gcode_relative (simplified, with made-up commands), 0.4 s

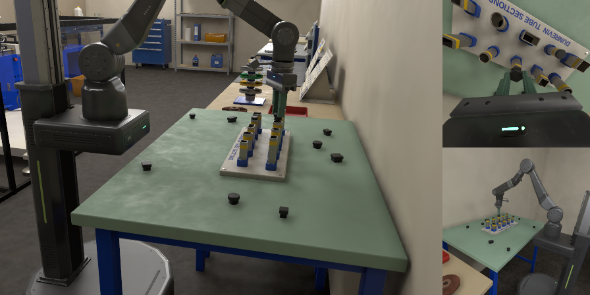R 627 -5 137, 0 0 -100, -49 87 0, 26. Base. Camera 664 -1194 431, -16 93 -33, 98 18 3

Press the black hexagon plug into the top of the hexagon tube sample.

G91 G1 X0.0 Y-0.4 Z-16.0 A0.0 B0.0 C0.0 S0.0
